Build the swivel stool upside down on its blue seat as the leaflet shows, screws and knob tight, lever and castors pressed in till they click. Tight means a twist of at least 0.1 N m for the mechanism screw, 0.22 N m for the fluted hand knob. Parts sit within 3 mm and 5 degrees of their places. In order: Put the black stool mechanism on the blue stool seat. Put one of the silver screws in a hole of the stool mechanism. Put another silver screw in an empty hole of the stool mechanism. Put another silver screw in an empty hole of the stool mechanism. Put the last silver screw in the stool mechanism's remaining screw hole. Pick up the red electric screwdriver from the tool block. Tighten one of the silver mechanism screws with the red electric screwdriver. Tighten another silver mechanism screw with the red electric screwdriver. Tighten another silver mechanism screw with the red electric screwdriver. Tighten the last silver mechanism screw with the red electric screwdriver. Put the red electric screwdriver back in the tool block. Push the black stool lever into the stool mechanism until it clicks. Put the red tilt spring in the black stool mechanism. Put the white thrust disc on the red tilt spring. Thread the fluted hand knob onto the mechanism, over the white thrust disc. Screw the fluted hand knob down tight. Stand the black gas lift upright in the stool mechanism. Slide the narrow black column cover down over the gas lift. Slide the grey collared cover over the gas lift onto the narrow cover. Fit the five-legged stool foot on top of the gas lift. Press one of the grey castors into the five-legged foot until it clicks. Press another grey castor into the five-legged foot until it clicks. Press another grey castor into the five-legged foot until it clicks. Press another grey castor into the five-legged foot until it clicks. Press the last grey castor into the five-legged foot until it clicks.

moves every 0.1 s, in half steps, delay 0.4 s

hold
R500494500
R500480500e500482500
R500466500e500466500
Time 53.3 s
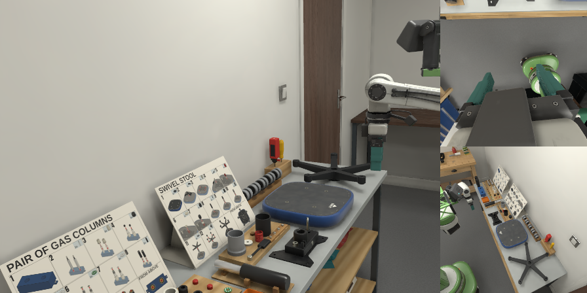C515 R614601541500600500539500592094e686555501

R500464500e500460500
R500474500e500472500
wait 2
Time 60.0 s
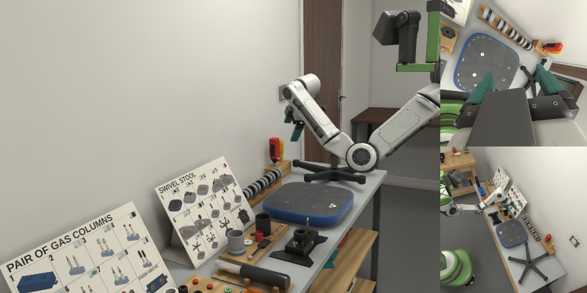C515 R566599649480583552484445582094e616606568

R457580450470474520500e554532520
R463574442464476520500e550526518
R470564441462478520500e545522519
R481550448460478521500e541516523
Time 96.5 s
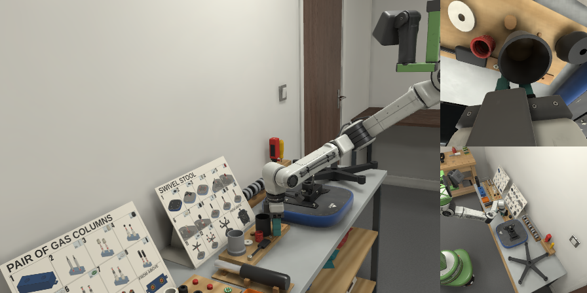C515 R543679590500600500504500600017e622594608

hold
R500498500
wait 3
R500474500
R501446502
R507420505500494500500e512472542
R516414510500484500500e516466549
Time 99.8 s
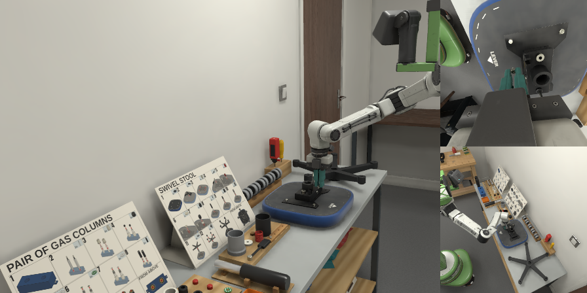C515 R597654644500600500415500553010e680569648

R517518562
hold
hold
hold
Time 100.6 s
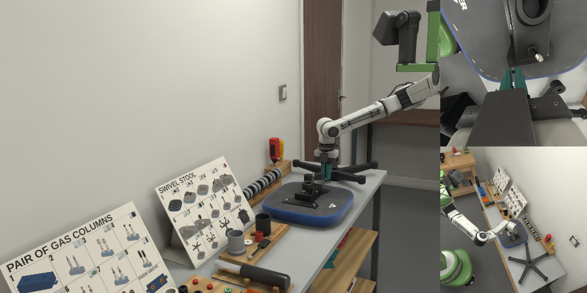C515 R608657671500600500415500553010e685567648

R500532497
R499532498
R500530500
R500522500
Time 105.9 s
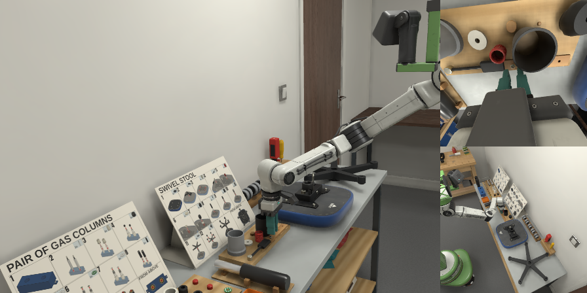C515 R538675582500600500544500590017e618594603

R502506499
hold
hold
R499500498500500500483
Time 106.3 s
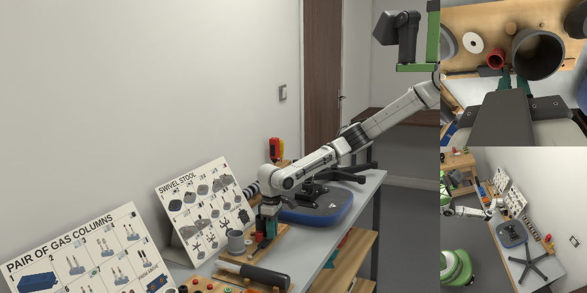C515 R538679582500600500544500590017e618595601

hold
hold
R500498500
hold
hold
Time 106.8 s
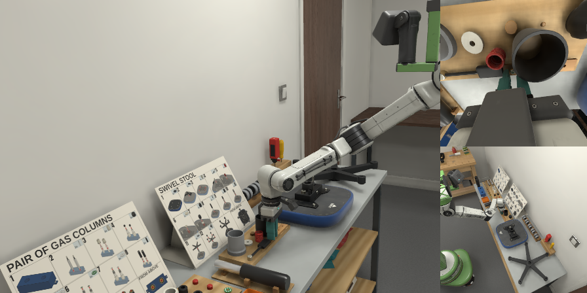C515 R538679581500600500544500590017e617595601

hold
hold
hold
hold
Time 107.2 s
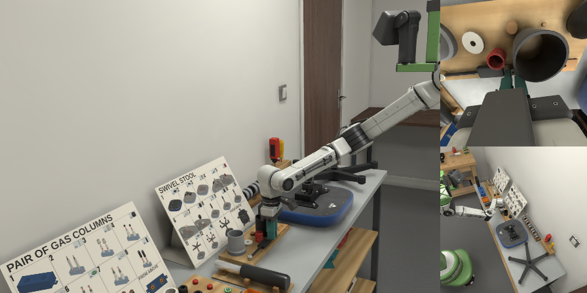C515 R538679581500600500544500590010e617595601

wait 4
R500474500
R501446502
R501416507500498500500e506474540
R504406517500494500500e505466549
R512424548502480499500
R520454575500468497500
R525474590499462498500
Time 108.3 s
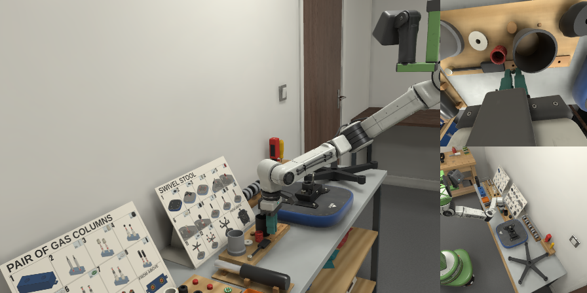C515 R538669582499600500544500590010e619593605

R524482593500462500500
R524488593500462500500e531476548
R523490594500462500500e528472545
R524488595500460500500e528474542
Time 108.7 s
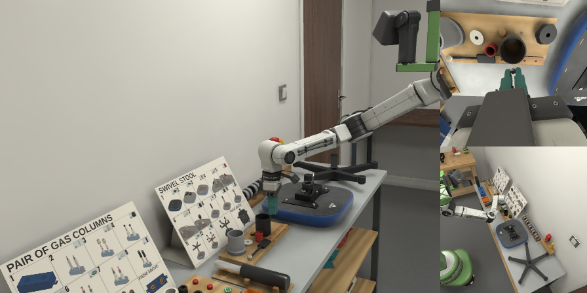C515 R541657595500600500525500597010e624587617

R526490594500460500500e531476539
R529490591500462500500
R535492589502462499500
R542494585502462499500
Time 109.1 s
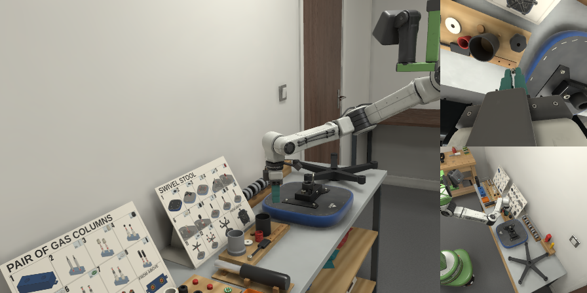C515 R547655618500600500493500600010e631582626

R546496584500462500500
R551498583500460500500e544482533
R552500582500460500500e543480532
R552500582500462500500e542482527
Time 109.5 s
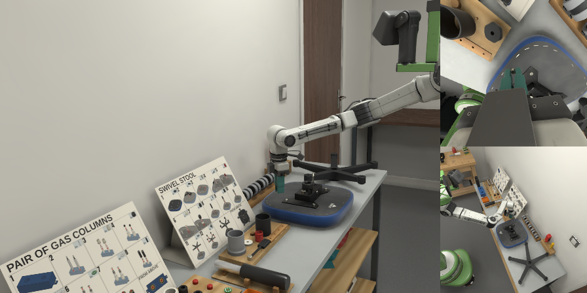C515 R554654634500600500469500595010e638578633

R552500582500462500500e538484523
R552498582500460500500e535484520
R551498583500460500500e533484517
R555502582500462500500e531486515
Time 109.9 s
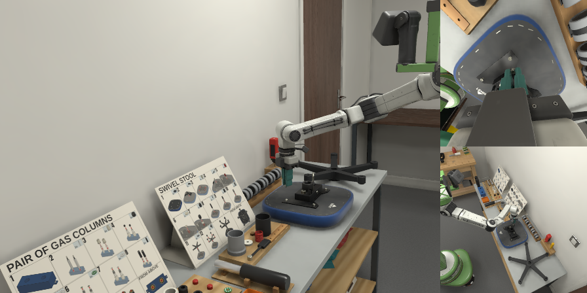C515 R564654651500600500443500582010e647575640

R559506584500466500500e535488512
R568514579500476500500e536498511
R571522571502488499500e538506507
R548518540e527506503
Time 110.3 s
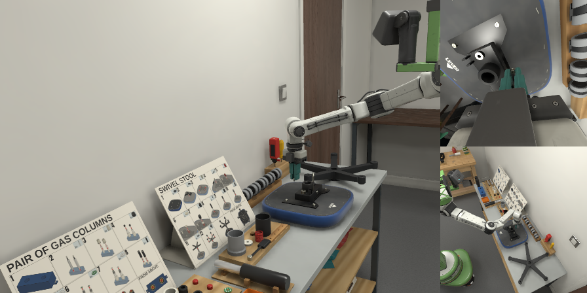C515 R576654669500600500422500563010e654572643

R517506514
R500500500
R500500500500500500500
hold
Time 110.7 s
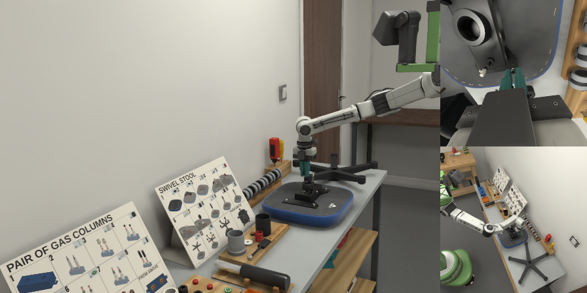C515 R589657683500600500416500554010e661572645

hold
R500512500
R500526500
R500532500
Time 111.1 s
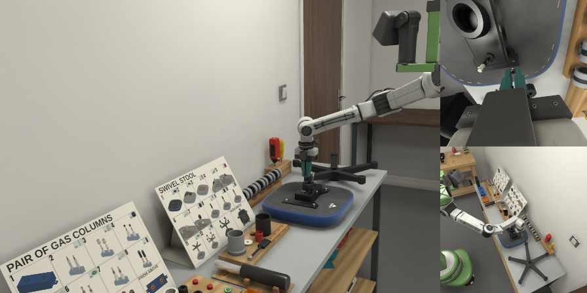C515 R589658683500600500416500554010e661572645

R500532500
R503530500
R500526500
R500518500
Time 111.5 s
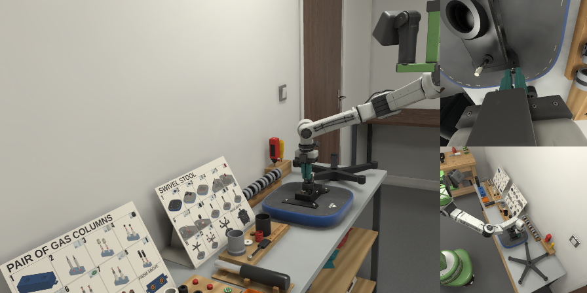C515 R589662683500600500416500554010e659574644

R500512500
R501510502
R500508500
R500504500
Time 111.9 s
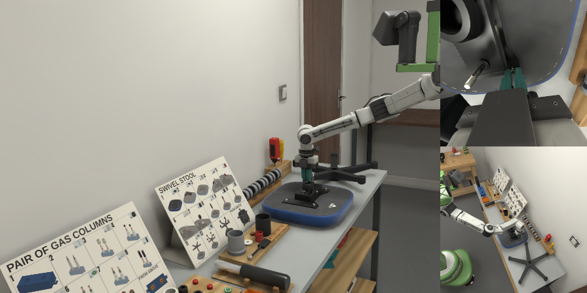C515 R589668683500600500416500554010e657577642

hold
hold
R500500500501500502512
hold
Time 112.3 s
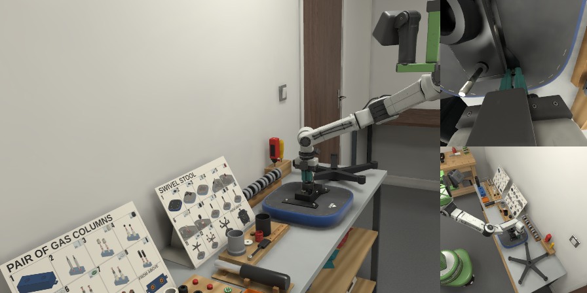C515 R589669683501600500416501554010e657578641

hold
R500500500500500500500
hold
hold
hold
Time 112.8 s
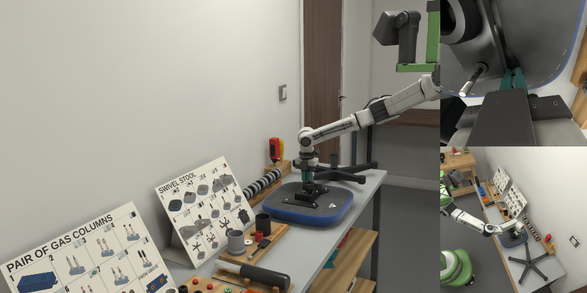C515 R589669683500600500416500554013e657578641

hold
R500468500
R500434500500500500540e524464522
R501414502500500500540e529452528
R502414499499500498540e525454523
R500410500499500498540e523456520
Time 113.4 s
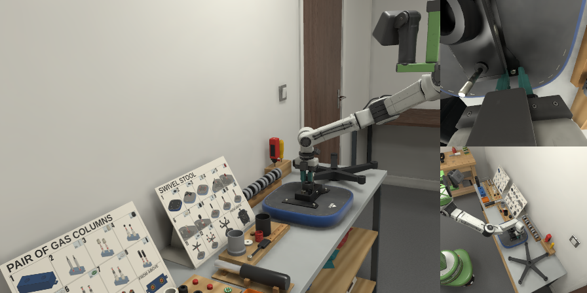C515 R589669683500600500416500554022e658578642

R500412500498500501540e521456519
R499444498498500501540
R500480500500500500534
hold
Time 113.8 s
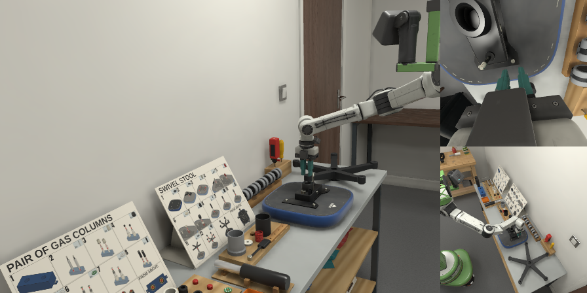C515 R589651683500600500416500554025e664568647

hold
hold
hold
hold
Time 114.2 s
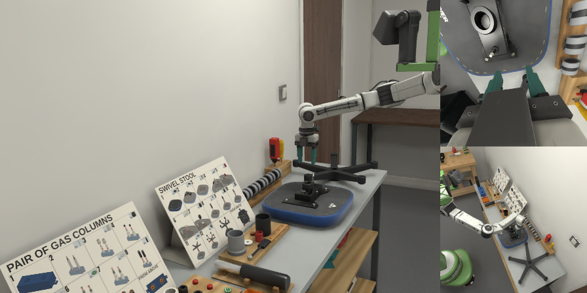C515 R589642683500600500416500554066e666564648

B500499500
B501494500
B503487500
R501500502 B504479500
B505472500
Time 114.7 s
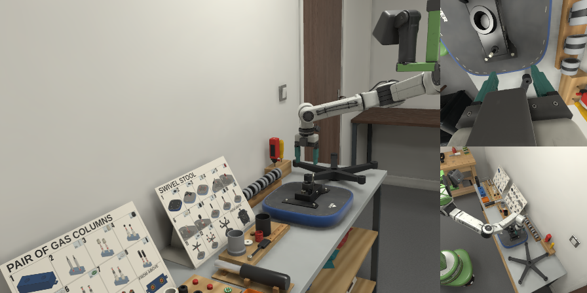C515 R589642683500600500416500554073e666564648

B507466500
B508460499
B509454500
B510448500
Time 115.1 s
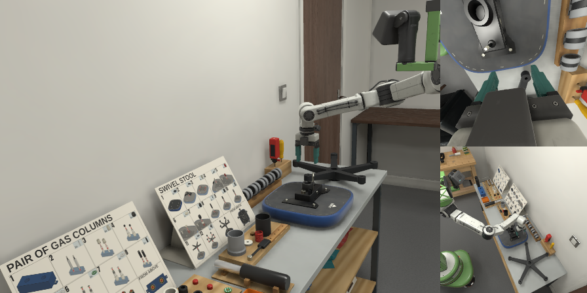C515 R592642690500600500416500554073e669564657

B510444499
B511440500
B512437500
B512435499
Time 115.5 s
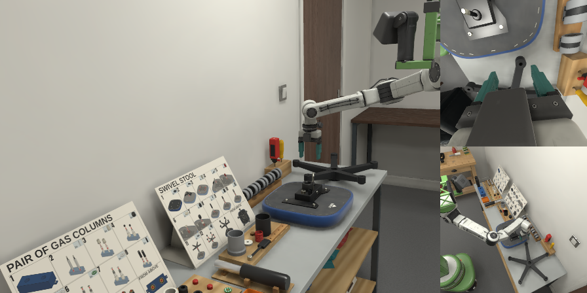C515 R598642708500600500416500554073e676564676

B513433499
B513433500
B513433500
B512434500
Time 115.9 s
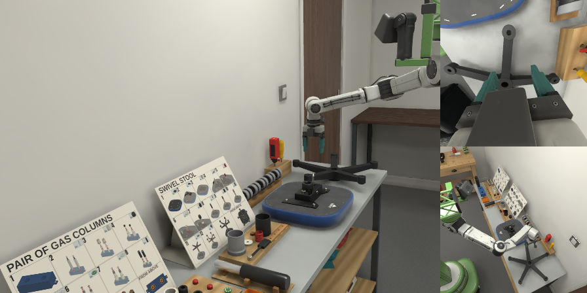C515 R609642733500600500416500554073e687564702

B512436500
B512438499
B511442499
B510446500
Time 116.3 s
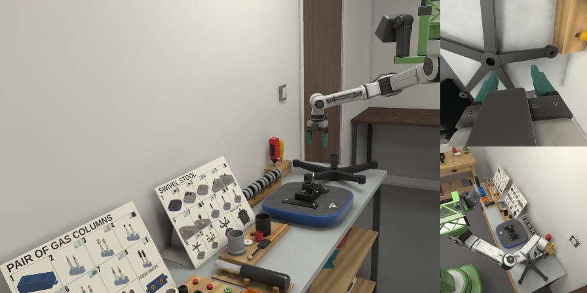C515 R620642761500600500416500554073e698564730

B509450500
B508456500
B508462500
B506468500
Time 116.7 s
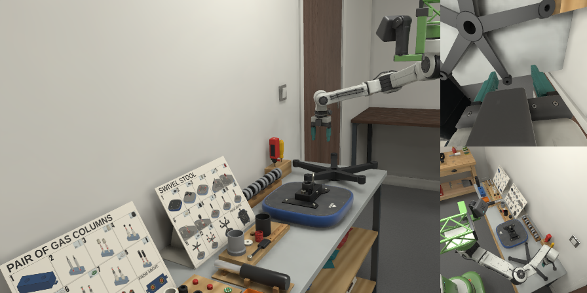C515 R630642787500600500416500554073e708564754

B505475500
B504482500
B502490500
hold
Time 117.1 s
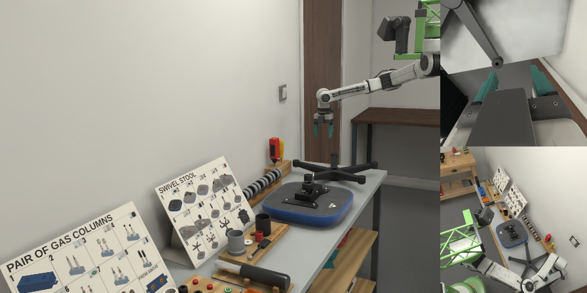C515 R637642804500600500416500554073e714564770

hold
hold
hold
hold
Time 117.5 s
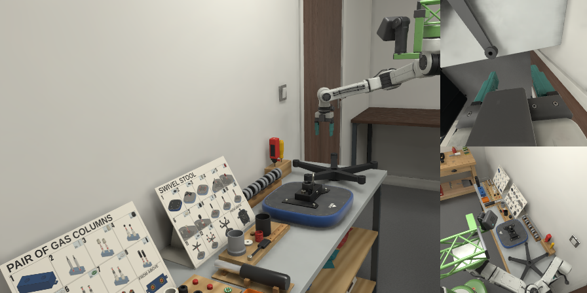C515 R639642811500600500416500554073e716564775

hold
hold
R496498498500502500500
R488496495503506500500
R479496491504512502500
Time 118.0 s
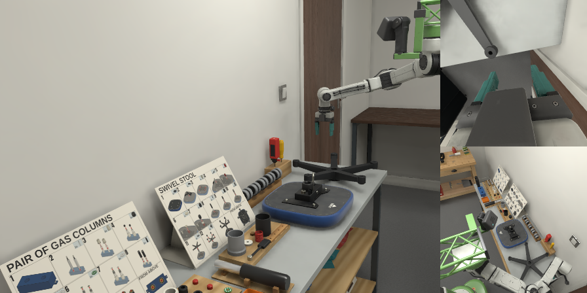C515 R639642810500600500416500554073e716564775

R473494487504516502500
R466492485505518503500
R459492480507522505500
R454490477507526505500e475496495
R447488472508530506500e469494495
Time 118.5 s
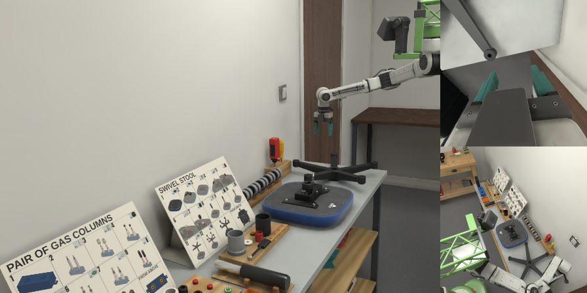C515 R635641809499600503420498560073e714565775

R441486469508532509500e468496493
R437484464509536511500e465500490
R434482460508538512500e461500489
R430482452507538515500e460504487
